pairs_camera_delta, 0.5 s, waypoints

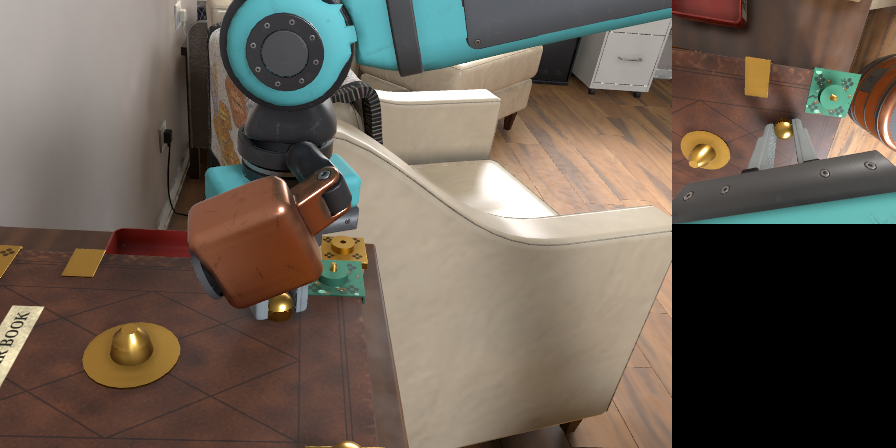R -49 63 539, -8 85 52, 91 -14 38, 24. Camera 1184, 8 -85 -52

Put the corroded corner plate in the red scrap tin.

position x=+0 y=-3 z=-2 rotation rx=+0.0 ry=+0.1 rz=-0.1 grip=+21
